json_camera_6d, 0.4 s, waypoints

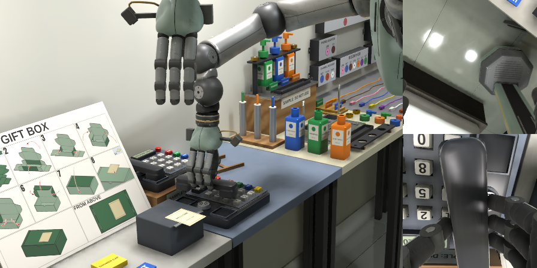R 14 119 1720, -1 97 22, -44 20 -88, 33, tips 0 -26 145, 23 25 147, 0 25 147, -23 25 147. L -30 -85 1129, 4 95 31, 16 -31 94, 126, tips 0 76 145, 23 -74 147, 0 -74 147, -23 -74 147. Base. Camera 743, -3 -95 -31
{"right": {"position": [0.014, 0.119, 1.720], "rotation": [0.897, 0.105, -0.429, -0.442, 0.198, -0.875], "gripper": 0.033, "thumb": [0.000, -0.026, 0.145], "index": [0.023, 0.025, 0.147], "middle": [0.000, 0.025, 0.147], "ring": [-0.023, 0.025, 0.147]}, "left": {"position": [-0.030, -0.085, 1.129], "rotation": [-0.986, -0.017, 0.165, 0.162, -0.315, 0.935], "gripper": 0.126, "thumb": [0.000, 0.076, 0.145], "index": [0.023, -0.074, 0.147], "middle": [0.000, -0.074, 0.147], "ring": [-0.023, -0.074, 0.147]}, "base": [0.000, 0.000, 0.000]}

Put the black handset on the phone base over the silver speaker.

{"right": {"position": [0.005, 0.138, 1.696], "rotation": [0.796, 0.160, -0.584, -0.605, 0.166, -0.779], "gripper": 0.018, "thumb": [0.000, -0.009, 0.140], "index": [0.023, 0.016, 0.145], "middle": [0.000, 0.016, 0.145], "ring": [-0.023, 0.016, 0.145]}, "left": {"position": [-0.030, -0.085, 1.129], "rotation": [-0.986, -0.018, 0.165, 0.162, -0.314, 0.935], "gripper": 0.126, "thumb": [0.000, 0.076, 0.145], "index": [0.023, -0.074, 0.147], "middle": [0.000, -0.074, 0.147], "ring": [-0.023, -0.074, 0.147]}, "base": [0.000, 0.000, 0.000]}
